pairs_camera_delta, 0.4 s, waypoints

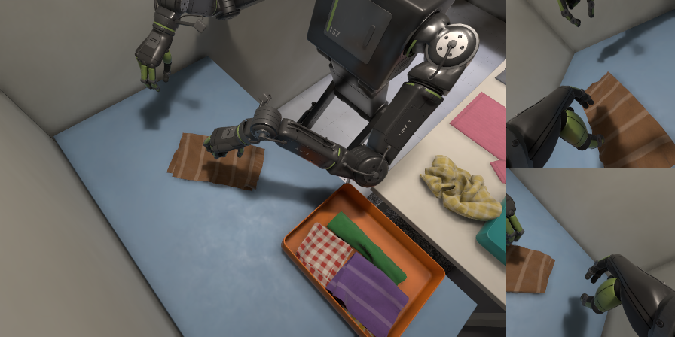R -274 -255 819, -13 56 82, -51 67 -54, 29, tips 15 25 124, 24 69 126, 6 69 125, -10 40 66, -22 39 60. L -81 -53 836, -6 46 89, 98 22 -4, 63, tips 15 -8 124, 23 -86 125, 7 -86 125, -10 -40 66, -21 -39 60. Base. Camera 830, 5 -46 -88

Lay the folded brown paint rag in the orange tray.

R: position x=-26 y=-21 z=+3 rotation rx=-0.7 ry=+1.4 rz=+3.0 grip=+1 thumb thumb_x=+0 thumb_y=+0 thumb_z=+0 index index_x=+0 index_y=+0 index_z=+0 middle middle_x=+0 middle_y=+0 middle_z=+0 little little_x=+0 little_y=+0 little_z=+0 | L: position x=-23 y=-13 z=+27 rotation rx=-0.1 ry=-0.9 rz=-2.4 grip=+1 thumb thumb_x=+0 thumb_y=+0 thumb_z=+0 index index_x=+0 index_y=+0 index_z=+0 middle middle_x=+0 middle_y=+0 middle_z=+0 ring ring_x=+0 ring_y=+0 ring_z=+0 little little_x=+1 little_y=+0 little_z=-1 | base forward=+0 left=+0 turn_left=+0.0
